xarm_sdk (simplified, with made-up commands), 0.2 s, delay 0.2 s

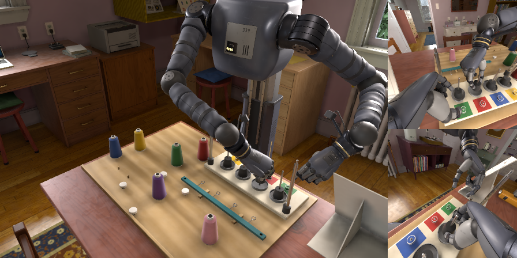R 302 242 81, -33 -8 -94, -23 97 0, 15, tips 15 26 124, 15 66 125, 7 45 63, -10 43 56, -22 42 51. L 266 353 126, -4 -55 -83, -100 7 1, 28, tips 15 -17 124, 15 -76 125, 6 -44 74, -10 -40 66, -21 -39 59. Base. Camera 1048 582 746, -65 -56 -52, -65 76 -1
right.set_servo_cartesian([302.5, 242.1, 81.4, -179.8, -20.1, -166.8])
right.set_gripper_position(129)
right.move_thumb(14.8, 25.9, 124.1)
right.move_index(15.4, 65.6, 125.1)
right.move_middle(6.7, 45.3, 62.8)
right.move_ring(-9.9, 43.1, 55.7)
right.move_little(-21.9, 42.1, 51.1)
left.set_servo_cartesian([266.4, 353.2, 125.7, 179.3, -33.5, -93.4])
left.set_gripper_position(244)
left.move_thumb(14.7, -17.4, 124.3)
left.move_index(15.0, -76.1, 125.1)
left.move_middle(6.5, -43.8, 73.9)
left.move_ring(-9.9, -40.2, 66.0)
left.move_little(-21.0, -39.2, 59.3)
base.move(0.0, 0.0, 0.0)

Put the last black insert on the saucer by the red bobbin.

right.set_servo_cartesian([302.4, 242.5, 60.0, -179.8, -19.8, -166.9])
right.set_gripper_position(119)
right.move_thumb(14.9, 24.9, 124.1)
right.move_index(15.2, 66.9, 125.3)
right.move_middle(6.7, 44.6, 62.6)
right.move_ring(-10.0, 43.4, 55.5)
right.move_little(-21.5, 42.1, 51.2)
left.set_servo_cartesian([266.3, 353.1, 125.7, 179.3, -33.6, -93.4])
left.set_gripper_position(245)
left.move_thumb(14.8, -17.0, 124.3)
left.move_index(15.0, -76.2, 125.1)
left.move_middle(6.5, -44.0, 74.0)
left.move_ring(-9.9, -40.1, 65.7)
left.move_little(-21.6, -39.2, 59.7)
base.move(0.1, 0.0, 0.0)
